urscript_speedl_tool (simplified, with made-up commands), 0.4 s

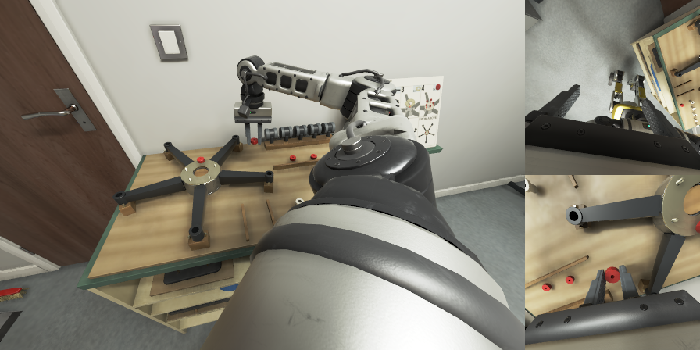R -28 312 526, 0 100 0, -100 0 0, 25. L -338 -35 -160, 0 100 0, 50 0 87, 110. Base. Head -60 42. Camera 450, 0 67 74, 100 0 0

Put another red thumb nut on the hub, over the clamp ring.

right: speedl(in_tool([0.064, 0.251, 0.051, 0.00, 0.00, -1.80]), a=5)
right: rq_move(255)
left: speedl(in_tool([-0.001, 0.000, 0.000, 0.00, 0.00, 0.00]), a=5)
left: rq_move(0)
set_base([0.000, 0.000, 0.000])
set_head([0.00, 0.00])
